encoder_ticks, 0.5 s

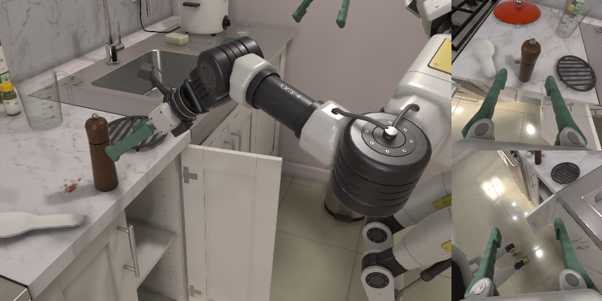R joints 149 43 -81 144 -54 7 -35, 398 -45 1207, 25 63 -73, 90 -44 -7, 124. L joints 84 68 -47 109 -54 -34 -73, 706 466 1045, 79 0 -62, -1 -100 0, 90. Torso joints 433. Camera 271 1118 1476, 27 -81 -51, -95 -32 1
3746,2538,1128,3684,1430,2133,1645,124,2998,2824,1515,3293,1438,1659,1221,90,433

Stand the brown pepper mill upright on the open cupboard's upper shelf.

3746,2538,1128,3684,1430,2133,1644,124,2992,2801,1507,3256,1468,1656,1184,90,433
